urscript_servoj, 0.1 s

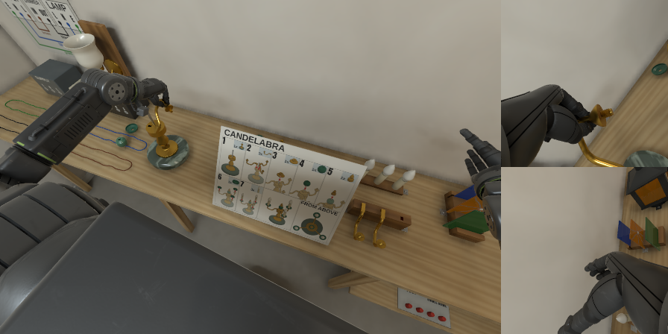R joints 12 42 -13 123 9 -58 153, 580 -266 1191, 86 52 -4, 43 -75 -51, 81, tips 13 -10 103, 18 89 104, 3 90 105, -10 90 102, -24 88 86. L joints -17 62 21 101 61 -47 -7, 481 507 1073, 22 12 -97, -97 11 -21, 0, tips 14 -38 102, 21 -39 105, 5 -36 102, -8 -36 47, -18 -35 43. Torso joints 883. Base. Head 26 57. Camera 116 30 1540, 49 23 -84, 43 -90 0
servoj([0.2170, 0.7415, -0.2220, 2.1483, 0.1614, -1.0146, 2.6702]) # right
rq_move(0) # right
set_thumb([0.013, -0.010, 0.103]) # right
set_index([0.018, 0.089, 0.104]) # right
set_middle([0.003, 0.090, 0.105]) # right
set_ring([-0.010, 0.090, 0.102]) # right
set_little([-0.024, 0.088, 0.086]) # right
servoj([-0.2986, 1.0799, 0.3660, 1.7692, 1.0733, -0.8195, -0.1285]) # left
rq_move(255) # left
set_thumb([0.014, -0.038, 0.102]) # left
set_index([0.021, -0.039, 0.105]) # left
set_middle([0.005, -0.036, 0.102]) # left
set_ring([-0.008, -0.036, 0.047]) # left
set_little([-0.018, -0.035, 0.043]) # left
set_torso([0.883])
set_base([0.000, 0.000, 0.0000])
set_head([0.4477, 0.9986])

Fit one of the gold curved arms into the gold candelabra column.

servoj([0.2147, 0.7443, -0.2193, 2.1508, 0.1646, -1.0133, 2.6705]) # right
set_ring([-0.011, 0.090, 0.102]) # right
servoj([-0.1236, 1.1021, 0.1593, 1.7866, 1.0153, -0.8120, -0.0435]) # left
set_thumb([0.025, -0.057, 0.091]) # left
set_index([0.013, -0.021, 0.094]) # left
set_middle([0.004, -0.031, 0.099]) # left
set_ring([-0.009, -0.035, 0.047]) # left
set_base([-0.003, 0.009, 0.0338])
